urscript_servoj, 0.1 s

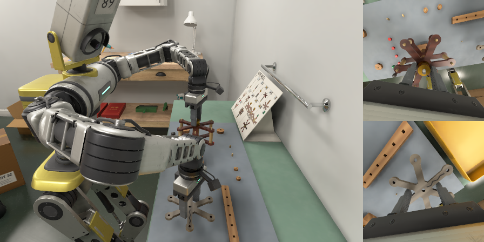R joints 104 45 -125 114 -91 63 -83, 390 -194 844, 0 0 -100, -51 -86 0, 62. L joints 104 36 -98 108 100 -87 -134, 411 118 977, 0 0 -100, -41 -91 0, 36. Torso joints 386. Base. Camera 383 -717 1386, -3 90 -44, 100 4 0
servoj([1.8170, 0.7830, -2.1839, 1.9907, -1.5851, 1.1044, -1.4519]) # right
rq_move(110) # right
servoj([1.8080, 0.6328, -1.7050, 1.8783, 1.7540, -1.5214, -2.3379]) # left
rq_move(172) # left
set_torso([0.386])
set_base([0.000, 0.000, 0.0000])

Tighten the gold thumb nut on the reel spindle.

servoj([1.8180, 0.7827, -2.1835, 1.9911, -1.5842, 1.1055, -1.4517]) # right
rq_move(121) # right
servoj([1.8375, 0.6300, -1.7378, 1.8775, 1.7729, -1.5003, -1.8616]) # left
set_base([0.000, 0.000, 0.0003])
